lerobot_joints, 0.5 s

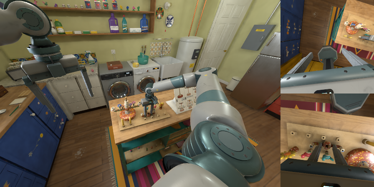R joints 93 75 -118 107 -97 66 59, 489 -506 44, 0 0 -100, 42 91 0, 47. L joints 113 8 -83 91 -67 99 -94, 520 -63 430, 0 0 -100, 0 -100 0, 128. Torso joints 797. Camera 120 -63 678, 59 -55 -59, -68 -73 0
{"right_j1.pos": 93.1, "right_j2.pos": 74.9, "right_j3.pos": -117.7, "right_j4.pos": 107.0, "right_j5.pos": -97.1, "right_j6.pos": 66.1, "right_j7.pos": 58.5, "right_grip.pos": 37, "left_j1.pos": 113.4, "left_j2.pos": 8.1, "left_j3.pos": -83.4, "left_j4.pos": 91.1, "left_j5.pos": -66.5, "left_j6.pos": 98.8, "left_j7.pos": -93.8, "left_grip.pos": 100, "t1.pos": 797.5}

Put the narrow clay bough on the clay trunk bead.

{"right_j1.pos": 92.8, "right_j2.pos": 74.9, "right_j3.pos": -117.7, "right_j4.pos": 107.0, "right_j5.pos": -97.3, "right_j6.pos": 65.7, "right_j7.pos": 58.6, "right_grip.pos": 28, "left_j1.pos": 113.3, "left_j2.pos": 8.1, "left_j3.pos": -83.4, "left_j4.pos": 91.1, "left_j5.pos": -66.6, "left_j6.pos": 98.8, "left_j7.pos": -93.8, "left_grip.pos": 100, "t1.pos": 797.5}
